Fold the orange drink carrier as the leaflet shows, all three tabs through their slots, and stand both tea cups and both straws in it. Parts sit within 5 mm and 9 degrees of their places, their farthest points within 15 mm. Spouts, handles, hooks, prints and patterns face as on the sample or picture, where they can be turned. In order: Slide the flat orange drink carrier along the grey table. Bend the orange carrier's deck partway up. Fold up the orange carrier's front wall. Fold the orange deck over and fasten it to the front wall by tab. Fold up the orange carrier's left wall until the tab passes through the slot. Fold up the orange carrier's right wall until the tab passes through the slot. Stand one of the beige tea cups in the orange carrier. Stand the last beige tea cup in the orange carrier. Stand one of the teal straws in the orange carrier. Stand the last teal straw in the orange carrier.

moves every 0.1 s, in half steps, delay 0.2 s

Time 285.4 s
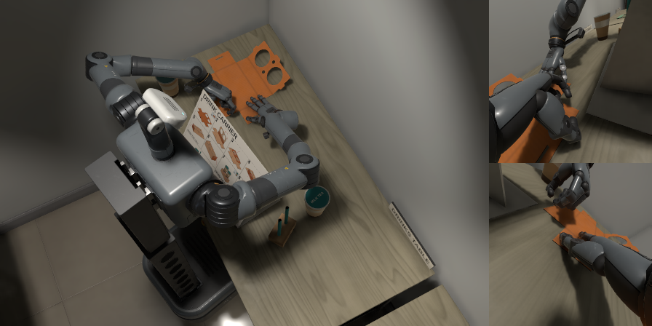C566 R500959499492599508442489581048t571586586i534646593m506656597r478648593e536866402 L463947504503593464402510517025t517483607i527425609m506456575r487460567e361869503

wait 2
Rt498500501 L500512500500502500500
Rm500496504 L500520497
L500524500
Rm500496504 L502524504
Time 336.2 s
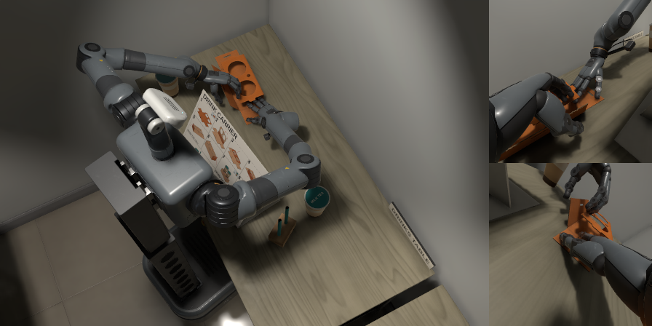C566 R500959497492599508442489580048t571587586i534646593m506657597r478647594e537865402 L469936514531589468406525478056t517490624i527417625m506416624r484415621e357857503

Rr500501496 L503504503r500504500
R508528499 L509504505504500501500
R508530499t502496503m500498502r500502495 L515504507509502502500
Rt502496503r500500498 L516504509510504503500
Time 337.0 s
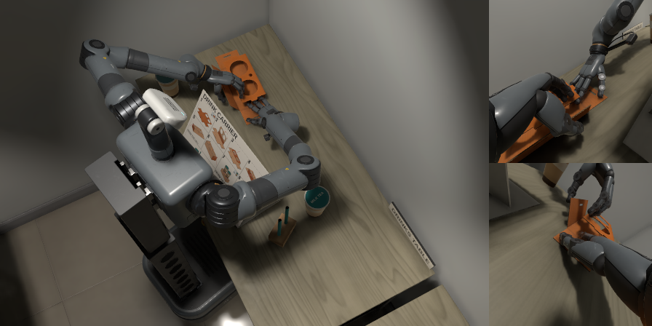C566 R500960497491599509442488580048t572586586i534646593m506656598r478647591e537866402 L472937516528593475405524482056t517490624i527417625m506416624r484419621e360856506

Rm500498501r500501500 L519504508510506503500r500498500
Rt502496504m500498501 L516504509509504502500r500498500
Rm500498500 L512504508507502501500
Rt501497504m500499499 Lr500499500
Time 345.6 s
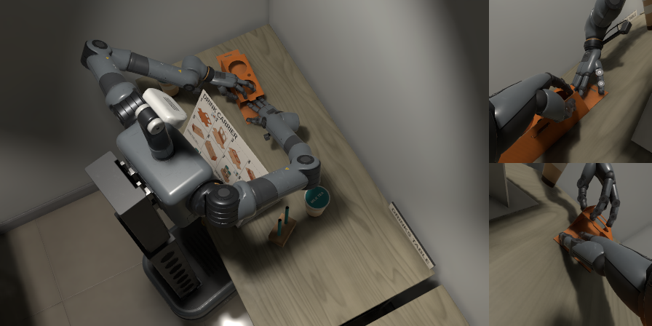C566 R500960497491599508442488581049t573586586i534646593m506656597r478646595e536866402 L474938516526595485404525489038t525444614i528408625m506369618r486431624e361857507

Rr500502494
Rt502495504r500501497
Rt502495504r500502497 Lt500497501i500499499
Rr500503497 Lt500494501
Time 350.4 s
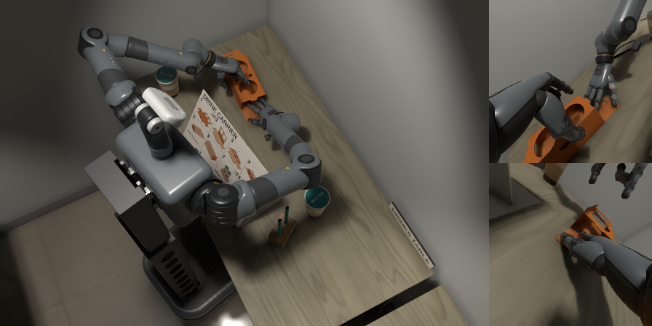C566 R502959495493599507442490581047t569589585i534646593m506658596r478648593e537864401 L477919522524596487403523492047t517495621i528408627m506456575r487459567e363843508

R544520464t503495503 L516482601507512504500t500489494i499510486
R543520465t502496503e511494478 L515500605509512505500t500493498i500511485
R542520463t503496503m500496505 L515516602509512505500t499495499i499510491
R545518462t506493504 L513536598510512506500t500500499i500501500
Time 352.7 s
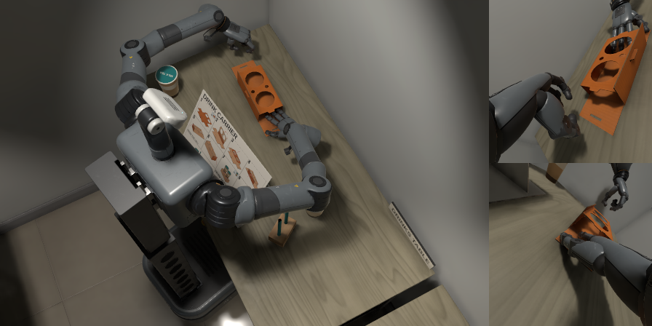C566 R519959483491599509442488581048t571587586i534646593m506656597r478648593e543868385 L483931568514599498403514518017t517477608i526430609m506456575r487460566e391869516

Rt508490504m500496505
hold
L500514506
L500532506
L499548507
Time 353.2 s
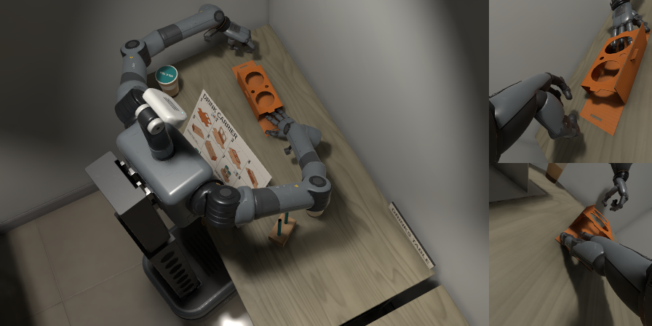C566 R519959483491599509442488581047t571588586i534646593m506656597r478648593e543868385 L483931568514599498403514518017t517477608i526430609m506456575r487460566e391870516

L498556509
L498558509
L498556506
L499548504
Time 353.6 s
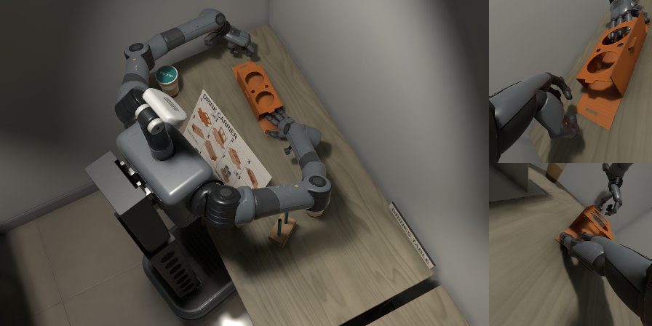C566 R519959483491599509442488581048t571587586i534646593m506656597r478648593e543868385 L483940569514599497403514518017t517477608i526430609m506456575r487460566e395874515

L500540503e518508497
L502532501
L503524503
L502518501
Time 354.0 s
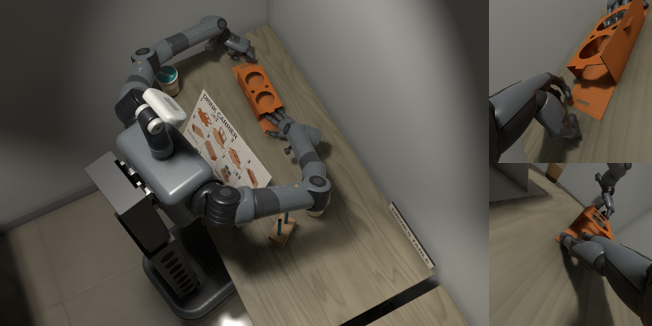C566 R519959483491599509442488581048t571587586i534646593m506656597r478648593e543867385 L482949569514599497403514518017t517477608i526430609m506456575r487460566e399878514

Rt508490505
hold
hold
L505510494
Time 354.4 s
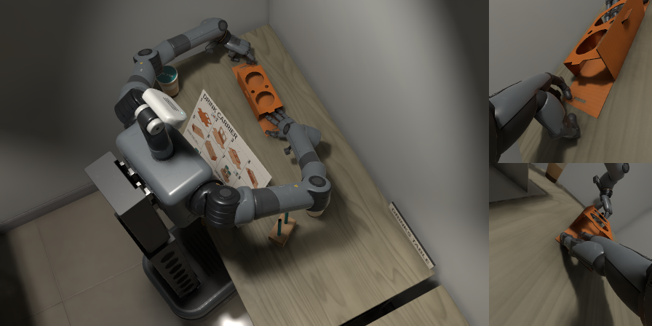C566 R519959483491599509443488581047t571587586i534646593m506656597r478648593e543867385 L482952569514599498403514518016t517476607i526430609m506456575r487460566e401878514

Rm500497505 L509510487
Rt509489504 L510510482t500501501
L510508479
L508506481t501502502
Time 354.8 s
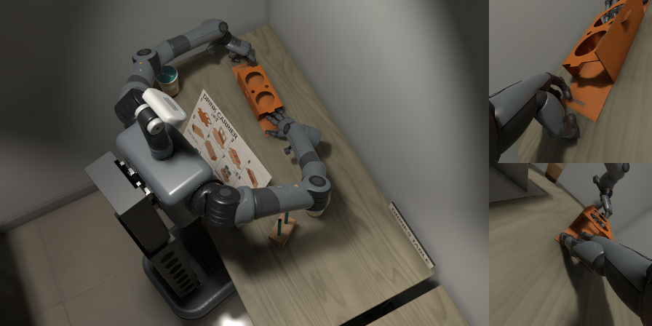C566 R519959483491599508443488581047t571587586i534646593m506656597r478648593e543867385 L483952567513599498403514519016t517476607i526430609m506456575r487460566e400878513

L507502482
L509496484
L509488484t505500500
Rm500497504 L509482484t507498499
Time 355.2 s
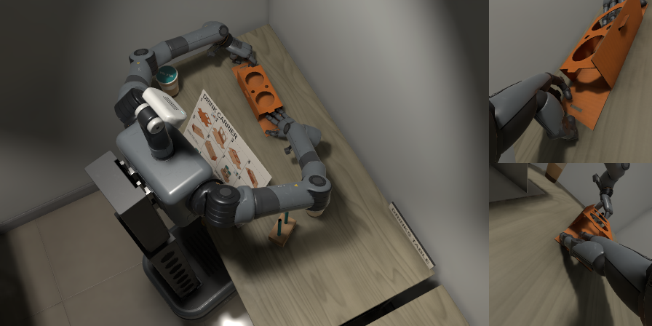C566 R519959484491599508442488581048t571587586i534646593m506656597r478648593e543867385 L484951565513599498403513519019t513479609i526430609m506456575r487460566e397878513

L509480484t508497498
L509488484t509496498
Lt510496497
Rt507491504r500500499 L508506488t510495497
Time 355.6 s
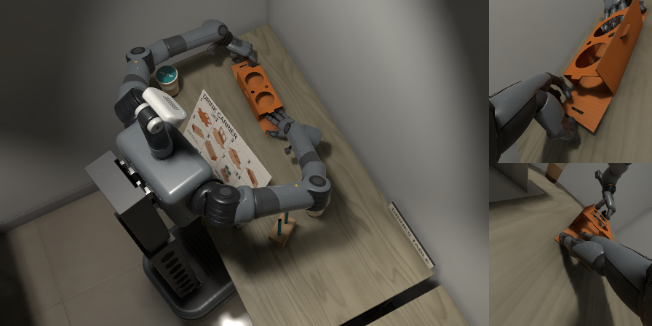C566 R519959483491599508442488581048t572586586i534646593m506656597r478648593e543868385 L485947564514599499403514519020t512480609i526430609m506456575r487460566e394877514

Lt511495497
Lt511495498
Lt510495498
Lt510495498
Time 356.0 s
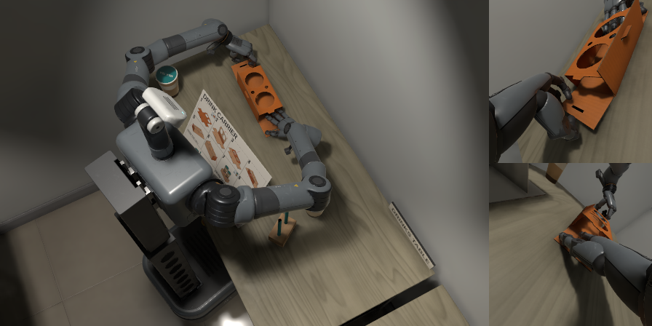C566 R519959483490599508442488581048t572586586i534646593m506656597r478647594e543868385 L484947564513599499403513519019t515479607i526430609m506456575r487460566e394876514

Lt510495499
Rr500501499 Lt510495499
Rt506492504
L510500482
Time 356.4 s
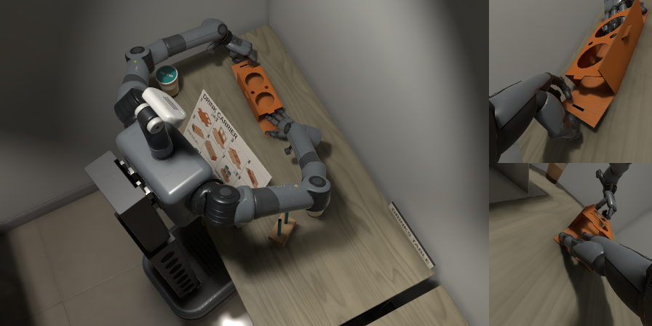C566 R519959483490599508442488581049t573586587i534646593m506656597r478647594e543868385 L484946564513599499403513519018t517478607i526430609m506456575r487460566e394876514

Rr500502498 L513486479t509494499
L515478473
Rm500497503 L517478467
Rt504493503 L519484466t507495500
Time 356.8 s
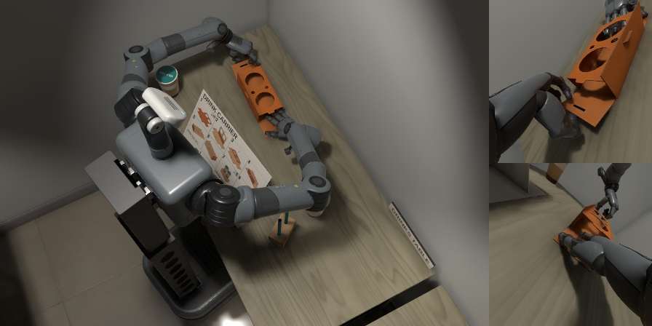C566 R519959483490599508442488581049t573586587i534646593m506656598r478648592e543868385 L485943563514599499403514519017t519477607i526430609m506456575r487460566e393875514

Rr500499501 L517492465t505496501
Rt504494503m500498503 L519498466t503497502e486490501
Rt504494504r500499501 L518502470t502499503e490490502
L515506476t499501504
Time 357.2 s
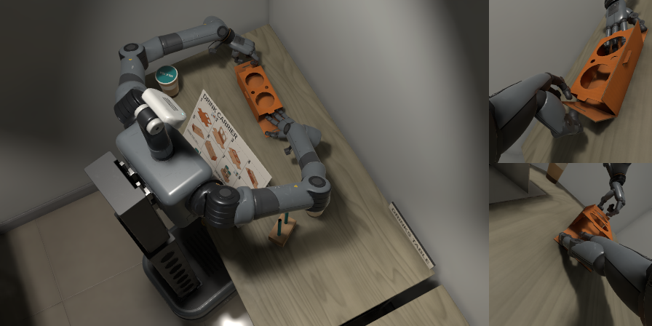C566 R519959483491599508442488581050t573585586i534646593m506656597r478648592e543868385 L488937557514599498403514519013t524473604i526430609m506456575r487460566e389872515

Rt504494504m500497504 L511510483t497502504
Rt503494503r500500501 L510512485t495503504
Rt503494503 L510512485t495504504
L510514485t496504504
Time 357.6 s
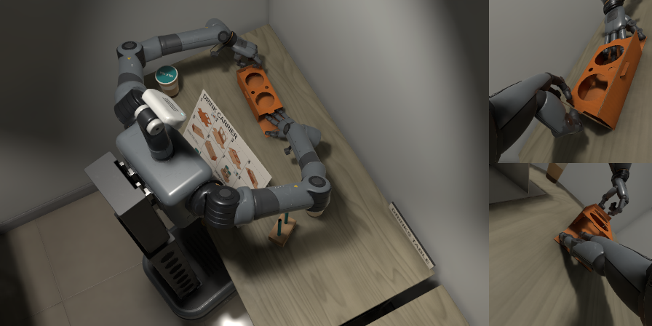C566 R519959483491599508442488581049t572586586i534646593m506657597r478648592e543868385 L490935552513599498403514518013t524473606i526430609m506456575r487460566e388870515

L509514487t496504504
Rt503495504 L509516489t496503504
Rt504494504m500497504 L508518494
Rt503495504 L505520497
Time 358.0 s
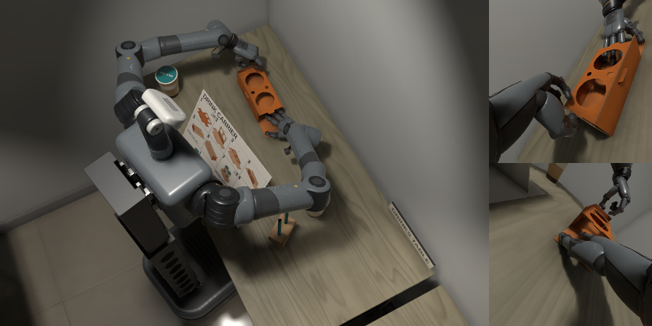C566 R519959483491599508442488581050t573585586i534646593m506657597r478648593e543867385 L491934549513599498403514518017t518477608i526430609m506456575r487460566e387869515

Rt502496503r500499501 Lt500501502
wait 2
R503530500t502496503 Lt501500502
R503522500t501496503 L505520497
R503516500 L505520494
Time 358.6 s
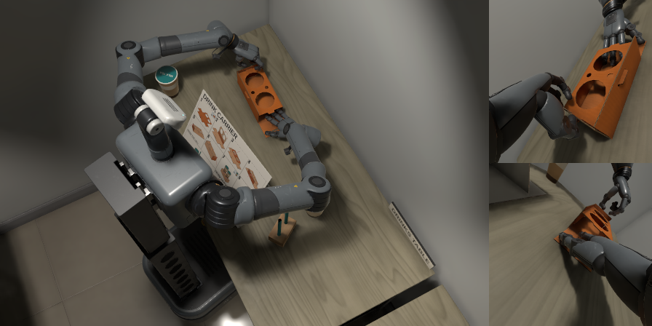C566 R519959483491599508442488581049t572586586i534646593m506657597r478647593e543868385 L491934549513599498403513518018t516478608i526430609m506456575r487460566e387869515

R503514500 L506520492t501499502
Rt501497502m500497504r500501500 L505518491
Rt501498502 L504512493t502498502
R503518500 L501504498
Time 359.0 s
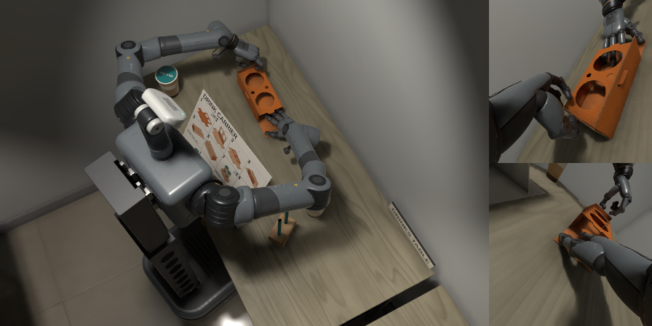C566 R519959483492599507442490581050t572585587i534646593m506656597r478647594e544866385 L492934548513599499403513518018t516478608i526430609m506456575r487460566e387869515

Rt501499501 L500494500t503499501
Rt500499501r500501499 L500484503
Rt500499501m500497503r500501498 L500468506t500500499
Rt500500501 L500460506
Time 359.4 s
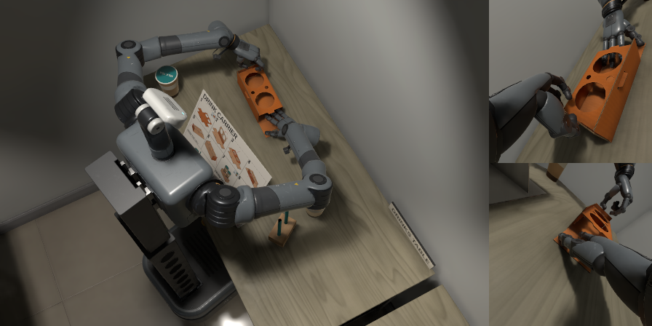C566 R519959483493599507442490581049t572585587i534646593m506656598r478647594e544865385 L492933547513599498403513518017t518477609i526430609m506456575r487460566e386869515

Rm500497503r500501498 L498464506t499501499
L499472504
R501516498497500495500t499499501r500501499 L500484503
Rt498500500m500497504
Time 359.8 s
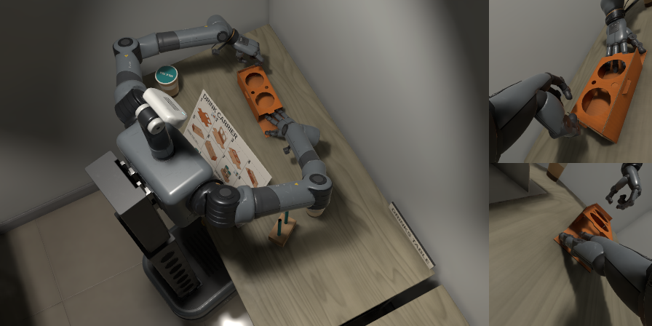C566 R519959483493600507442490581048t572586587i534646593m506656597r478647593e544865386 L492926548513599498403514518017t518477609i526430609m506456575r487460566e385866516

Rt500499501 L502502501t500500499
R503516500t499500501 L502504501
L502504501
Rt498500501
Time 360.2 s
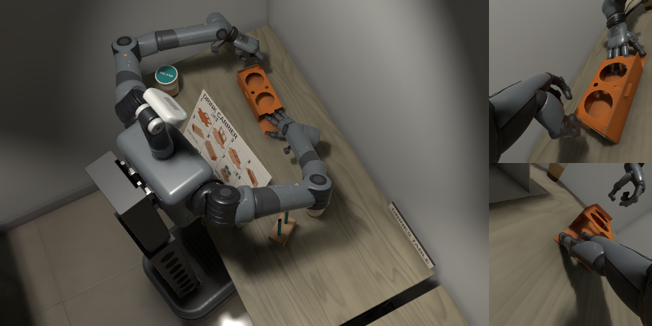C566 R519959483493599507442490581049t572586586i534646593m506657597r478649592e544866385 L492923548514599498403514518017t518477608i526430609m506456575r487460566e384865516

Rm500497504r500499501 Lt501490503i499505502m500504501r500503502
R501516498t498501500 Lt502484501m500500505r500499507
Rt497501500 Lt502484501i499505502m500497507
Lt502488500i500506501m500497508r500498507
Rm500497505 Lt501494501i500506501m500497507r500498507
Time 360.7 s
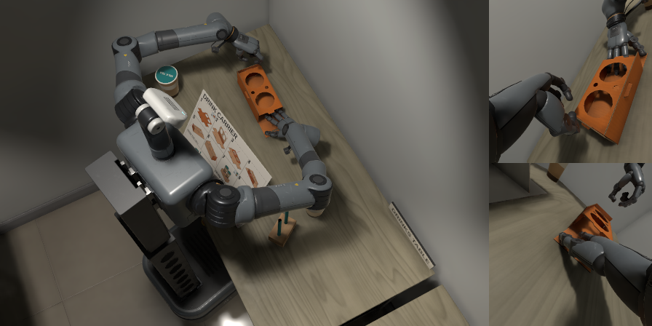C566 R519959483493599507442490581049t572586586i534646593m506657597r478648592e544866385 L492923548513599498403514518011t518473609i526433610m506458576r487462568e384865516

Rt497501501 Lt500497502i499506501m500496507r500497507
Lt499500504i499506501m500495507r500497507
Lt499502505i499506501m500496506r500496507
Rt497502501 Lt499502505i499506501m500498505r500496507
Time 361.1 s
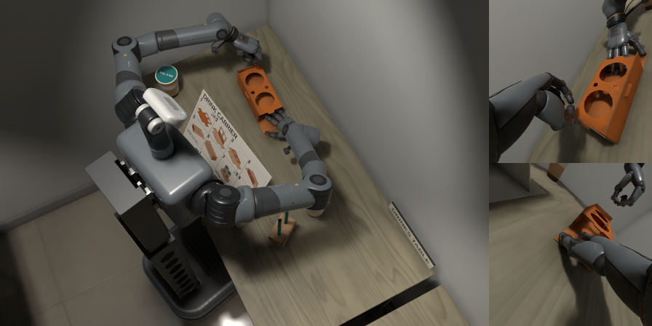C566 R519959483493599507442490581049t572586586i534646593m506657597r478648593e544866385 L492923548514599498403514518000t520458610i525441612m506454586r487458579e384865516

Lt499503504i499506500m500500504r500496506
Lt500502504i500504501m500500504r500498505
Rt496502501m500496505 Lt500502503i500502502m500500504r500499504
Lt500502502i500500502m500500504r500500504
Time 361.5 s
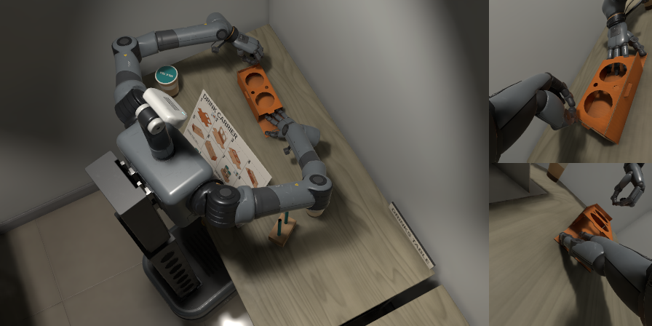C566 R519959483493599508442490581049t572586586i534646593m506657597r478648593e544866385 L492923548514599498403514518000t519461616i524447614m506450594r487454587e384865516

Lt499502502i500498503m500500504r500500504
Rt496502500 L503500497498506499500i500497503m500500504r500499504
L505498491498512496500t499502502m500499504r500499504
L507500485497520495500t499503502i500497502m500499504r500499504
L510500479495526493500t499504503i500497503m500499504r500499504
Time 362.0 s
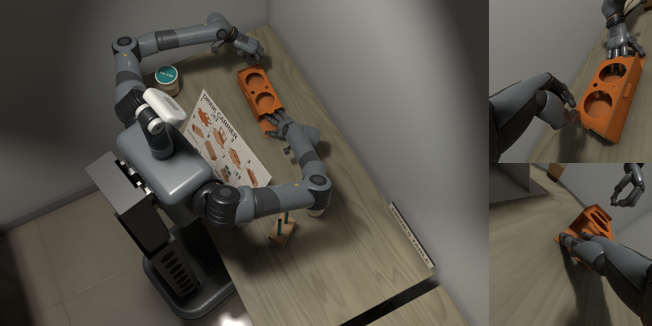C566 R519959483493599508442490581048t572587587i534646593m506656597r478647593e544866385 L492923548514599497403514520000t518464620i524447618m506450600r487453594e385865516

Rt495503500 L512500476494528492500m500499504r500499504
L512504474494530492500t500502501i500497502m500499504r500499504e527516502
L511506475494530492500i500496502m500499504r500499504e527512502
L512508476494532492500i500496502m500499504r500499504
